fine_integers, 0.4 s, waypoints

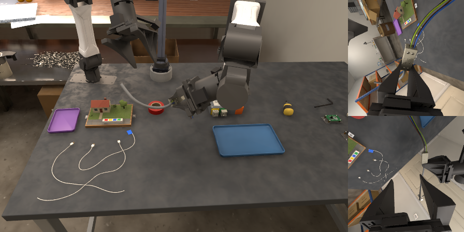R 335 -2 1063, 57 28 -77, 16 88 44, 66. L 434 94 1007, -4 -83 -55, 44 48 -76, 20. Camera 919 124 1395, -74 -5 -67, -9 100 3
33545,-244,106327,3842,24994,5219,6600,43354,9359,100723,6097,25455,-13818,2004

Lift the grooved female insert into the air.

34897,4088,106741,4368,24371,5447,6600,42971,7156,102806,3163,26266,-15739,1001
